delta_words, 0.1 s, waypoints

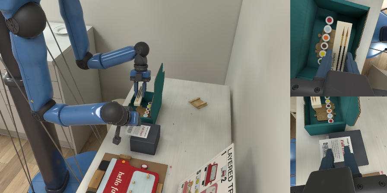R -43 706 796, 30 73 61, 95 -18 -25, 24. L -27 741 1048, -4 95 -30, -98 2 19, 29. Base. Camera 853, 0 59 81, 100 0 0

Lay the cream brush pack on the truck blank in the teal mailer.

R right 0 tipaway 0 L left 4 down 14 near 19 cw 3 tipleft 1 close 6 B500500500
